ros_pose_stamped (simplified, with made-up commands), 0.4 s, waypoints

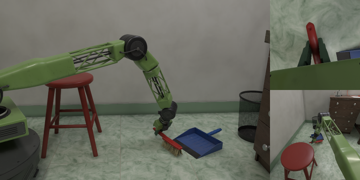R 982 -51 43, 5 47 -88, 99 -10 0, 21. Base. Camera -14 -1145 824, 57 76 -31, 80 -60 0
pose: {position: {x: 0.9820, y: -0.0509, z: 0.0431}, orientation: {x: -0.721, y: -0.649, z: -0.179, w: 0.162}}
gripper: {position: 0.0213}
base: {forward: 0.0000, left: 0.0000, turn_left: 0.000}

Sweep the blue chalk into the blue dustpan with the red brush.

pose: {position: {x: 1.0153, y: -0.0553, z: 0.0434}, orientation: {x: -0.721, y: -0.650, z: -0.180, w: 0.158}}
gripper: {position: 0.0002}
base: {forward: -0.0003, left: -0.0001, turn_left: 0.000}
